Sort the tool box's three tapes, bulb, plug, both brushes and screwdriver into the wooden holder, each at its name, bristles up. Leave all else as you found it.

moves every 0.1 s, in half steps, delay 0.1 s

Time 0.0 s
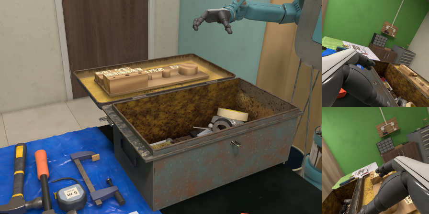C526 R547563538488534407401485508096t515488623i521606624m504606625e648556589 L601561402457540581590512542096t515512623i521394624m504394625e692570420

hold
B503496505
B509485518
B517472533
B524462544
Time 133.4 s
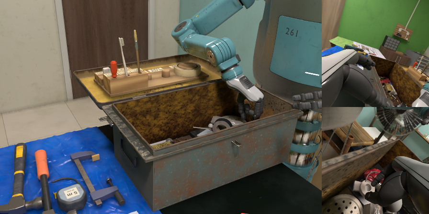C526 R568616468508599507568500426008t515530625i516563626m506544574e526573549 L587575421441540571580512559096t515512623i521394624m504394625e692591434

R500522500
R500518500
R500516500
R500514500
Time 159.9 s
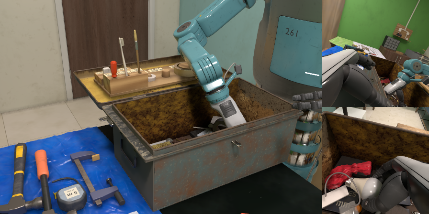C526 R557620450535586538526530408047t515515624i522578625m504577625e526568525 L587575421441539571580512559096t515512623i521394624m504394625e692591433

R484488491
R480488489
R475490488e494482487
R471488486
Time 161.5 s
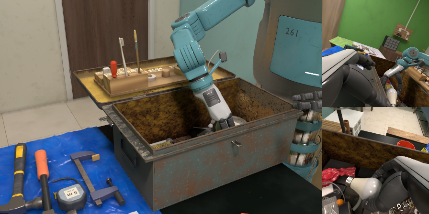C526 R545609445535586538526530408047t515515624i522578625m504577625e523560520 L587575421441539571580512559096t515512623i521394624m504394625e692591434

R490460531486494500500t502514498i499491499
R486454543483492500500
R482446556478490500500
R478440564474488501500
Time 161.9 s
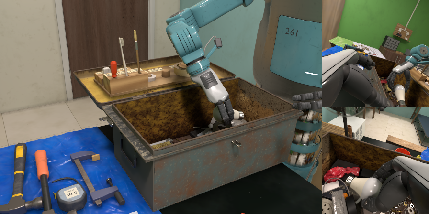C526 R543600452533590530531520407047t516515624i521578625m504577625e519559529 L587575421441539571580512559096t515512623i521394624m504394625e692591434

R476434572471486500500
R475430577468484500500
R474430579468484500500
R474430579468484500500
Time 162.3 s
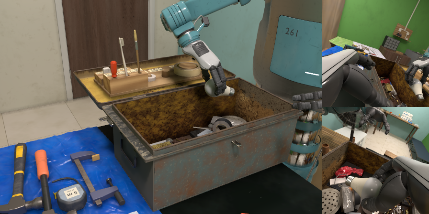C526 R538586467529595511540499408047t516515624i521578625m504577625e515556550 L587575421441539571580512559096t515512623i521394624m504394625e692591434

R474430579468484500500e506466600
R472430580468484503500
R464434578469484504500
R453442576470484506500
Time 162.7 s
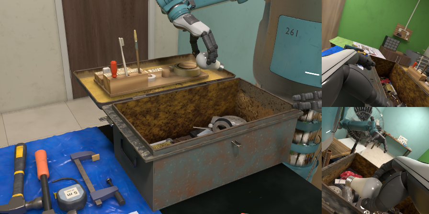C526 R532571484526596491551478417047t516515624i521578625m504577625e517549571 L587575421441539571580512559096t515512623i521394624m504394625e692590434

R439454571472486512500
R426466565474486518500t500514498
R415480556478488525500
R409494548480490528500
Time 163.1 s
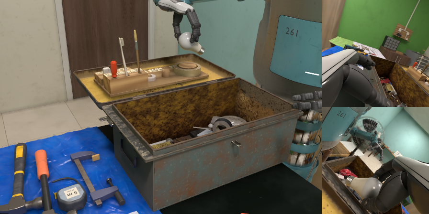C526 R518561498517595474562469428047t516515624i521578625m504577625e522542586 L587575421441539571580512559096t515512623i521394624m504394625e692590434

R406500543483492531500
R403502542483492531500
R402504541484492530500e496492498
R403506539485492532500e497498495
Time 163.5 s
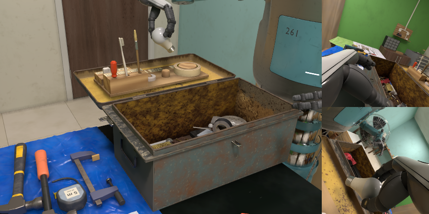C526 R497561507498592461573475437047t515515624i521578625m504577625e523540590 L587575421441539571580512559096t515512623i521394624m504394625e692590434

R409504538485494532500e493502490
R417506535486494529500
R428508530486494526500
R441512521486496526500
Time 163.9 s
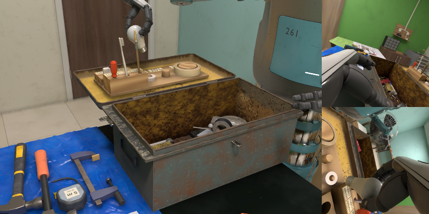C526 R478561515481585450581485443047t515515624i521578625m504577625e522540588 L587575421441540571580512559096t515512623i521394624m504394625e692591434

R457516512488496525500
R473518506491498523500
R489522498492498520500
R500524493491498518500
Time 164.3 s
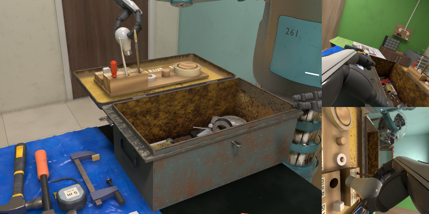C526 R470565517468576443584495446047t515515624i521578625m504577625e522541587 L587575421441540571580512559096t515512623i521394624m504394625e692591434

R508526490492498517500t499514498
R510526490493500515500
R507528493495500511500
R505530494496500508500
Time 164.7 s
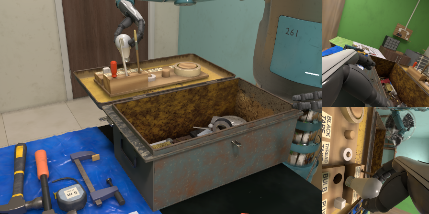C526 R471570515460568439585502447047t514515624i521578625m504577625e526542592 L587575421441539571580512559096t515512623i521394624m504394625e692591434

R503528498
R500520500
R500510500
R500506500
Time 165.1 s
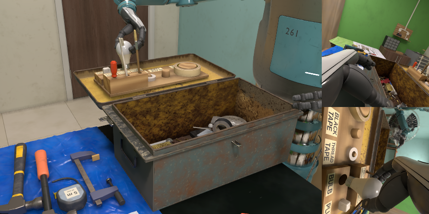C526 R471575514458566438585504447047t514515624i521578625m504577625e527543594 L587575421441540571580512559096t515512623i521394624m504394625e692591434

hold
hold
hold
R503502501498498501500
R503506501e503496505
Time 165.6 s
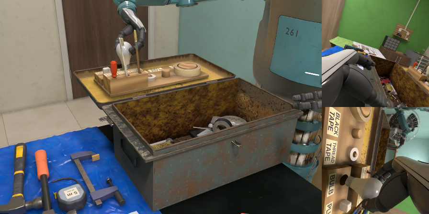C526 R471576514459566438585504447047t514515624i521578625m504577625e527543593 L587575421441540571580512559096t515512623i521394624m504394625e692591434

R501510502497500502500e506494508
R501512502496500505500
R501518502
R500522500t502514498m501495499
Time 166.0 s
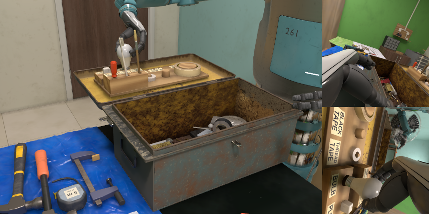C526 R471578515457564436585505448047t514515624i521578625m504577625e528542595 L587575421441540571580512559096t515512623i521394624m504394625e692591434

R499522498
R500518500
R500516500
R500512500
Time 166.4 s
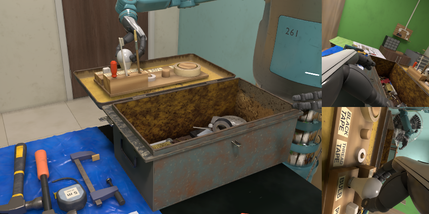C526 R471582515457564436585505448047t515515624i521578625m505577625e528544594 L587575421441540571580512559096t515512623i521394624m504394625e692591434

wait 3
Rt500507499i500495499m500498499
Rt501500500i500499500m500499500
Rt500499500i500501500m500501500
Rt500499500i500502500m500502500
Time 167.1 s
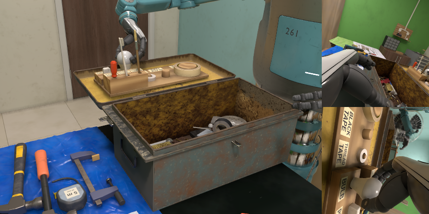C526 R471583515457564436585505448049t515514624i521578625m504577625e528545594 L587575421441540571580512559096t515512623i521394624m504394625e692591434

Rt500499500i500503500m500503500
Rt500498500i500503500m500503500
Rt500496500i500505500m500505500
Ri500503500
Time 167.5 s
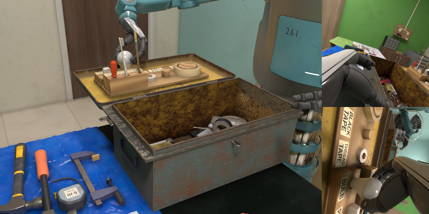C526 R471583515457564436585505448054t516512624i522581625m504580625e528545594 L587575421441539571580512559096t515512623i521394624m504394625e692591434

hold
hold
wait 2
R509484513499500498500
R516470523
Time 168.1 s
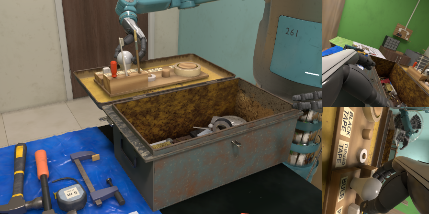C526 R471583515457564436585505448060t515509624i522584625m504584625e528545594 L587575421441539571580512559096t515512623i521394624m504394625e692591434

R512476518
hold
hold
hold
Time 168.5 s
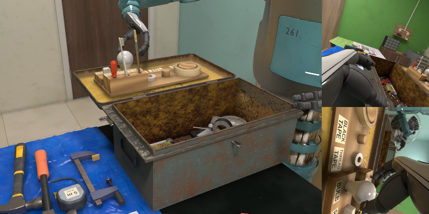C526 R474579518458564436585504448060t515509624i522584625m504584625e530539598 L587575421441539571580512559096t515512623i521394624m504394625e692591434

hold
Rt500498501i499503501m500496499
Rt499491501i497510501m500482490
Rt499484500i495517500m501463469
Rt500483498i495516498m501467460
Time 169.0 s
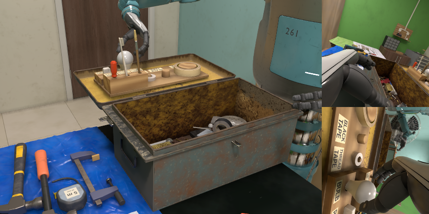C526 R474579518458564436585504448062t515506625i520589626m504577622e530540598 L587575421441539571580512559096t515512623i521394624m504394625e692591434

Rt501488497i497510497m502482463
hold
Rt500497499
Rm500499497
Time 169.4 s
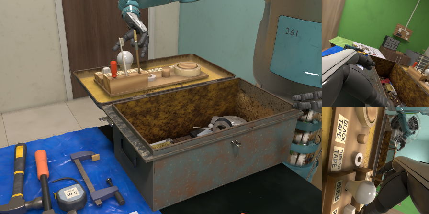C526 R474579518458564436585504448070t515489623i516604624m506544577e530540598 L587575421441539571580512559096t515512623i521394624m504394625e692591434

hold
R501496502t500510502i499489502m500500499
R504486502501500494500t500516502i499483502
R508474504500498490500t500516501i500489501
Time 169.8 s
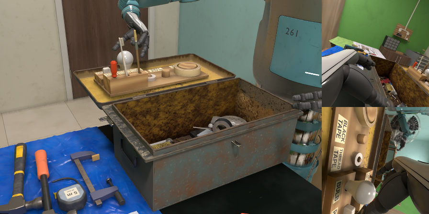C526 R474579518458564436585504448064t515493624i515599625m506543574e530539598 L587575421441540571580512559096t515512623i521394624m504394625e692591434

R511466505501498487500t500510500i500494500
R521464498504498485500t500503499i500496500
R541470475510494479500t500501500
R558480450518492473500t500501500
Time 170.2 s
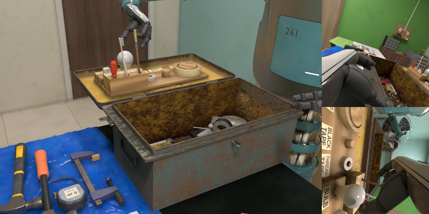C526 R478572518466570437586496449046t515506624i515588625m506544574e529537598 L587575421441540571580512559096t515512623i521394624m504394625e692591434

R570494433526492475500
R577504428529490478500
R578510427527490479500e470530443
R577512425527490479500
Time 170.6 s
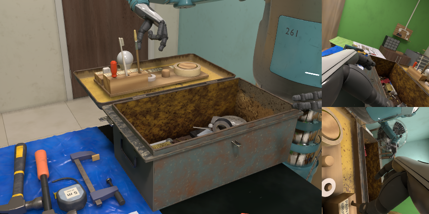C526 R494571504484585449588489453044t515506624i515587625m506544574e524544590 L587575421441540571580512559096t515512623i521394624m504394625e692591434

R579512424528490481500
R579512424528490481500
R580512426528492481500
R578516427530492480500
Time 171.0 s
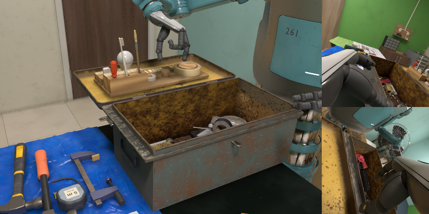C526 R511574488500595468589485457044t515506624i515587625m506544574e518550574 L587575421441540571580512559096t515512623i521394624m504394625e692591434

R577524428530490480500
R572532431531490481500
R565544439531492481500e503518408
R559556448530494484500e510518418
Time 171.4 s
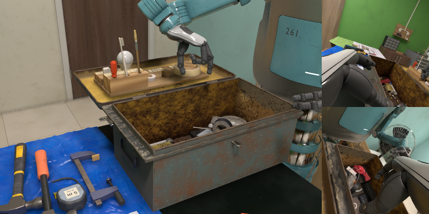C526 R528581474516598491590482460044t515506624i515587625m506544574e515556552 L587575421441540571580512559096t515512623i521394624m504394625e692591434

R551564458530496487500
R541568465528496488500
R532566473525498490500
R529560478523498491500
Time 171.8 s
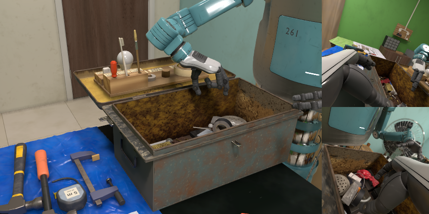C526 R538594466526596513589481459044t515506624i515587625m506544574e518560535 L587575421441540571580512559096t515512623i521394624m504394625e692591434

R524552481519498492500
R520544484515498494500
R515536487512498497500
R510526490508498497500
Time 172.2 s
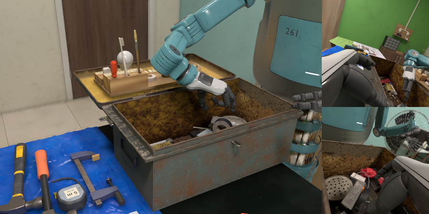C526 R543605462531591527589482458044t515506624i515587625m506544574e523563525 L587575421441540571580512559096t515512623i521394624m504394625e692591434

R505514494503500498500
hold
hold
R503514501501500502500
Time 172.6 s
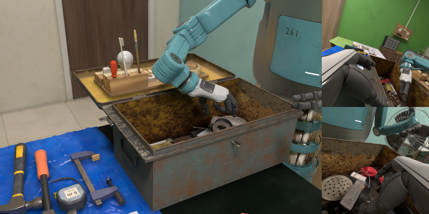C526 R544608461532590530589482457044t515506624i515587625m506544574e525564521 L587575421441540571580512559096t515512623i521394624m504394625e692591434

R507528503
R507532503500498500500
R505530504
R505526504
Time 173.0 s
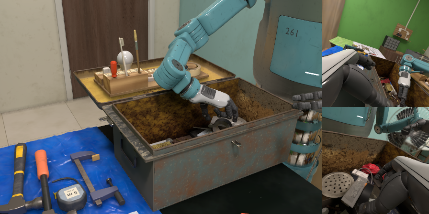C526 R545612462532590530589483458044t515506624i515587625m506544574e526566521 L587575421441540571580512559096t515512623i521394624m504394625e692591434

R507524503
R506520501
R504516502
R503514501
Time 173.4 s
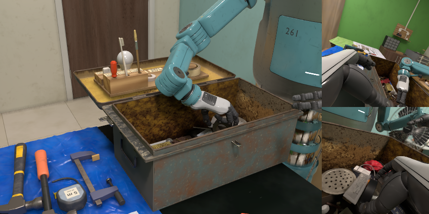C526 R547618462532590530589483458044t515506624i515587625m506544574e528568521 L587575421441539571580512559096t515512623i521394624m504394625e692591434

R503512501
hold
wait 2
Rt500504500i500494500
hold
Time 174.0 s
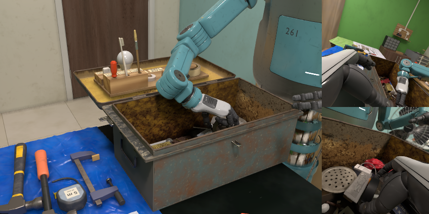C526 R547620463532590530589483458044t515506624i515587625m506544574e529569521 L587575421441540571580512559096t515512623i521394624m504394625e692591434

Rt500504500i500494500
Rt500504500i500495500
Rt500504500i500499500
Rt500501500i500499500
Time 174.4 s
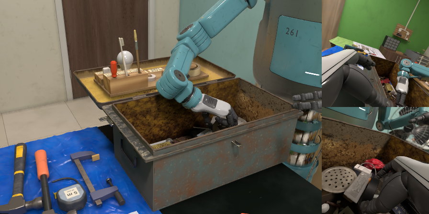C526 R547620463532590530589483458037t515510624i515581625m506544574e529569521 L587575421441539571580512559096t515512623i521394624m504394625e692591434

Rt500504500i500494500m500500499
Rt500508499i501490499m500500497
Rt501510499i501489499
Rt501511499i501488499m500500497
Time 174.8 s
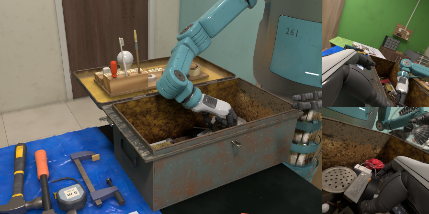C526 R547620463532590530589483458036t515511624i515579625m506544572e529569521 L587575421441539571580512559096t515512623i521394624m504394625e692591434

Rt501512499m500500497
Rm500500497
Rm500500497
R500498500
R500492500m500500497
R500484500
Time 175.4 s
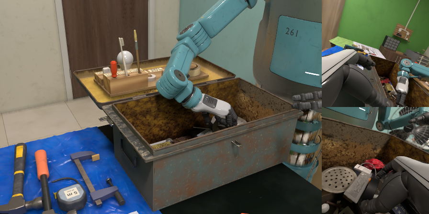C526 R547619463532590530589483458035t515512624i515579625m506544567e529569521 L587575421441539571580512559096t515512623i521394624m504394625e692591434

R500480500m500500497
R500476500
R498474501e487488506
R498472501m500501498
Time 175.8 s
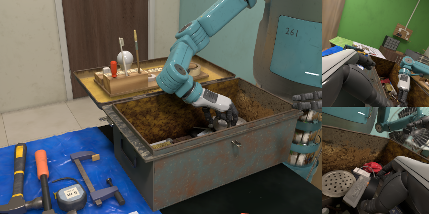C526 R547615463532590530589483458035t515512624i515579625m506544564e527568522 L587575421441539571580512559096t515512623i521394624m504394625e692591434

R500474500
R502480499
R500488500
hold
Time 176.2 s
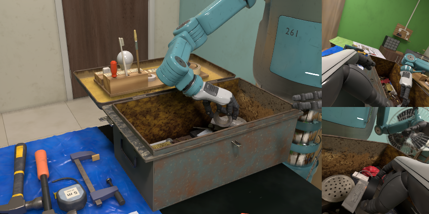C526 R547610463531590530589483458036t515512624i515579625m506545562e525566523 L587575421441539571580512559096t515512623i521394624m504394625e692591434

hold
hold
R496482501498500504500
R489466502497500509500
R483454504496498515500
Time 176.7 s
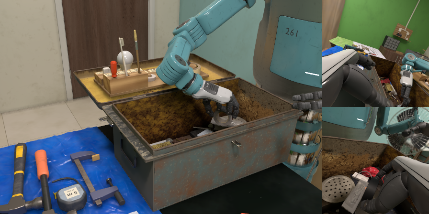C526 R547608463531590530589483458036t515512624i515579625m506545562e525565524 L587575421441539571580512559096t515512623i521394624m504394625e692591433

R479450505494498519500
R471442508491498526500
R467438508489496530500
R462432509487496533500
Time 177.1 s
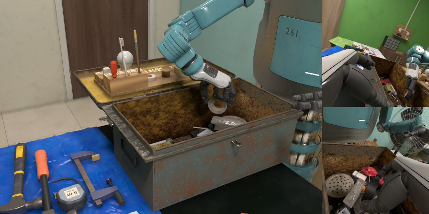C526 R541598464516595525591495460036t515512624i515579625m506545562e520560527 L587575421441539571580512559096t515512623i521394624m504394625e692591433

R462430512487498533500
R456438520484500533500e472454541
R449450532480500531500
R442470547474502525500
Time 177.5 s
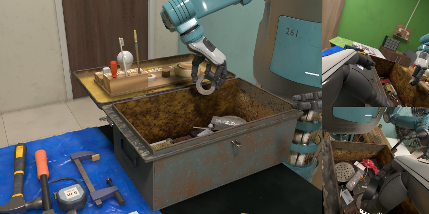C526 R532584466491599515591514461036t515512624i515579625m506545562e514550534 L587575421441539571580512559096t515512623i521394624m504394625e692591434

R439488559470506520500
R436506573467508515500
R437518577465508512500
R439522578466508511500
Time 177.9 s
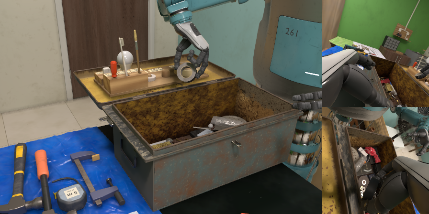C526 R518580478475597494586519453036t515512624i515579625m506545562e513548556 L587575421441539571580512559096t515512623i521394624m504394625e692591434

R443522576468508510500
R453520573468508507500
R464516571470508506500
R476512567475506505500
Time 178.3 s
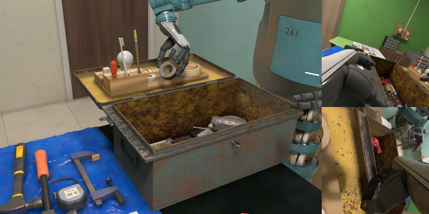C526 R506585494467590473582513444036t515512624i515579625m506545562e521544585 L587575421441539571580512559096t515512623i521394624m504394625e692591434

R486506565477506506500
R499502562477508506500
R509498559479508505500t499511499
R511500555482506502500
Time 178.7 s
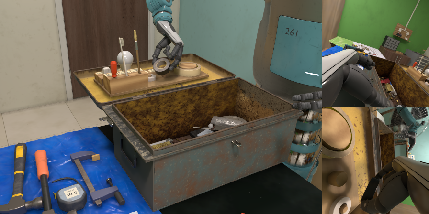C526 R503586507462582459578505438036t516512624i515579625m506545562e531527601 L587575421441539571580512559096t515512623i521394624m504394625e692591434

R511502548485506503500
R509508538488506503500e533478523
R506516527489504502500e522502519
R505520514e508512509
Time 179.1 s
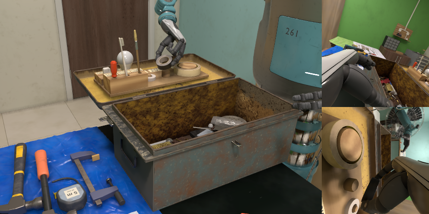C526 R505586517458577452575501434036t514512624i515579625m506545562e539513607 L587575421441539571580512559096t515512623i521394624m504394625e692591434

R502520506e498510501
R500512500e497510499
R499504498e501510502
R502502499
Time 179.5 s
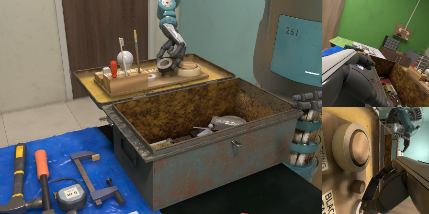C526 R506590519456575450575499433036t514512624i515579625m506545562e540515608 L587575421441539571580512559096t515512623i521394624m504394625e692590434

hold
hold
Rt501511499
R500502500
R500506500
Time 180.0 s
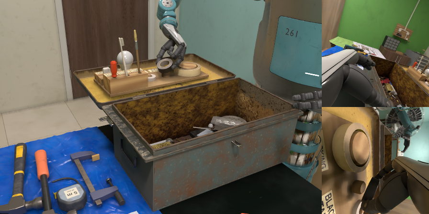C526 R506590519457575450575499433036t514512624i515579625m506545562e540516608 L587575421441540571580512559096t515512623i521394624m504394625e691591433

R501510502
R501514502
R501516502
R501518502
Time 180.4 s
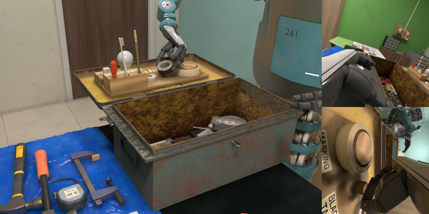C526 R506592519457575450575499434036t515512624i515579625m506545562e540517608 L587575421441540571580512559096t515512623i521394624m504394625e691591433

R501518502
R502518503
R502516503
R501514502
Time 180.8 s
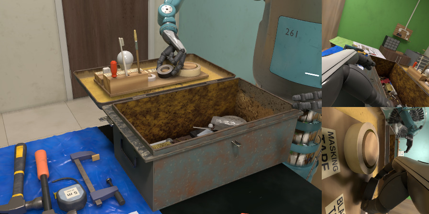C526 R506596520457575450575499434036t515512624i515579625m506545562e539519608 L587575421441540571580512559096t515512623i521394624m504394625e691591433

R500510500
hold
hold
hold
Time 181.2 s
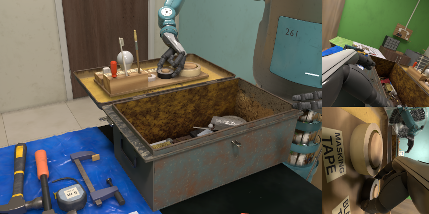C526 R507598520457575450575499433035t515512624i515579625m506545562e538520607 L587575421441540571580512559096t515512623i521394624m504394625e691591433

R500502500t501505500i501495500
Rt500499500i500501500
hold
Rt500499500i500502500
Rt500498500i500502500
